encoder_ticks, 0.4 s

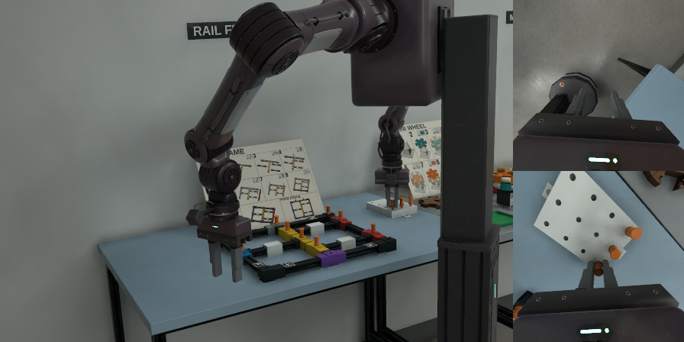R joints 22 82 -84 78 -28 3 -12, 229 -563 48, 0 0 -100, -99 -17 0, 15. L joints 57 85 -99 111 -50 -17 10, 300 394 152, 0 0 -100, 98 -17 0, 44. Torso joints 900. Base. Camera -315 1323 602, 48 -85 -21, -87 -48 -6
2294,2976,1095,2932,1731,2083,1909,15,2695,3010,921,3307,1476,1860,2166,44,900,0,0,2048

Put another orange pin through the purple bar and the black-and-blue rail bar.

2298,3008,1102,2969,1720,2078,1914,0,2695,3011,920,3307,1477,1860,2165,44,900,0,0,2048
